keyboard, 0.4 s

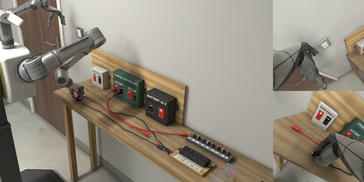R -394 981 1814, -2 100 6, 74 -3 67, 10, tips 16 38 134, 25 64 135, 6 64 135, -11 43 66. L -580 581 2202, 0 100 0, -73 0 -69, 104, tips 9 10 133, 25 -112 135, 6 -113 135, -11 -113 131. Base. Camera 1859, 0 45 89, 100 -1 0

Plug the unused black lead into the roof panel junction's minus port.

R> d7 r38 w8 e5 x10 thumb 0 0 -1 ring 0 2 -4
